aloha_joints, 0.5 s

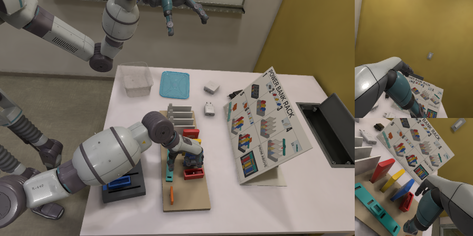R joints 70 23 -54 83 29 -72 20, 857 -55 105, 7 -19 -98, 92 38 -1, 62, tips 22 2 153, 21 114 154, 9 54 92. L joints 53 24 4 124 24 -84 67, 752 288 493, 64 -55 -54, -73 -64 -22, 119, tips 21 14 152, 30 -130 154, 6 -130 154. Torso joints 516. Base. Camera 845 -520 876, -7 67 -74, 97 20 10
[0.916, 0.417, 0.073, 2.160, 0.422, -1.471, 1.175, 1.00, 0.021, 0.014, 0.152, 0.030, -0.130, 0.154, 0.006, -0.130, 0.154, 1.226, 0.393, -0.943, 1.450, 0.509, -1.251, 0.357, 0.52, 0.022, 0.002, 0.153, 0.021, 0.114, 0.154, 0.009, 0.054, 0.092, 0.516, 0.000, 0.000, 0.000]

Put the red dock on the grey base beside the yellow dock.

[0.915, 0.416, 0.074, 2.160, 0.424, -1.470, 1.175, 1.00, 0.021, 0.013, 0.152, 0.030, -0.130, 0.154, 0.006, -0.130, 0.154, 1.239, 0.323, -0.923, 1.276, 0.546, -1.138, 0.306, 0.51, 0.022, 0.002, 0.153, 0.021, 0.113, 0.154, 0.009, 0.054, 0.093, 0.516, 0.000, 0.000, 0.000]
